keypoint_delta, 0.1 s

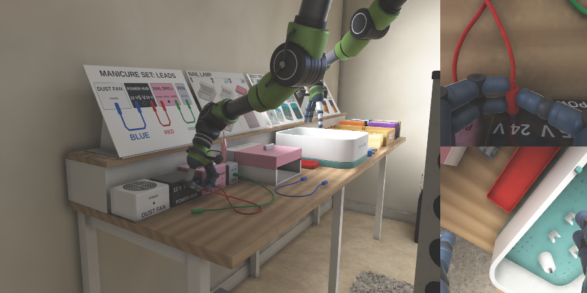R 407 151 1493, -3 100 4, -10 -5 99, 126, tips 0 -75 146, 12 74 147, -12 74 147. L -57 324 1033, 4 100 5, -68 7 -73, 5, tips 0 11 128, 12 -11 129, -12 -12 130. Base. Camera 355, 0 17 98, 100 0 0

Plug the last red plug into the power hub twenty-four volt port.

R500500500t500500500i500500500m500500500 L495498504502500504495501496t500490494i500508496m500508496 B500500500
